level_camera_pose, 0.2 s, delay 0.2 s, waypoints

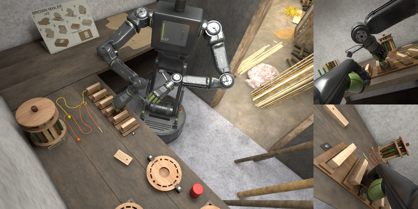R -131 958 722, -21 95 22, -74 0 -67, 6, tips 15 31 124, 16 62 126, 6 44 75, -10 40 66, -22 39 59. L 34 924 763, -56 77 -30, 43 58 69, 0, tips 16 -41 124, 24 -50 125, 6 -50 125, -10 -41 60, -22 -40 55. Base. Camera 1001, 7 77 63, 100 -9 0
R467739431479595522426500433006t500500500i500500500m500500500r500500500l500500500 L508731441444577470543558569000t500500500i500500500m500500500r500500500l500500500 B500500500

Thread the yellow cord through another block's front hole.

R467742431479595522426500433006l501500499 L508731441444578471544557569000t500498499i500502499m501501500l501500499 B500500501
